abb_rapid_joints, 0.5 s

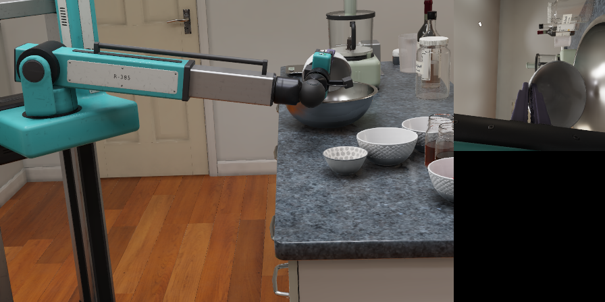R joints -44 81 200 104 -79 -2, 428 721 221, -50 84 21, -24 10 -97, 5. Torso joints 664. Camera 1770 -790 573, -74 60 -30, 65 76 -6
MoveAbsJ [-44.1,81.3,200.0,104.2,-78.7,-2.4], vmax, fine, tool0;
g_MoveTo 5.3;
Set_torso [664.4];

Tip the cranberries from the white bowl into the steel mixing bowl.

MoveAbsJ [-43.8,80.4,201.4,108.1,-79.6,-2.6], vmax, fine, tool0;
g_MoveTo 0.0;
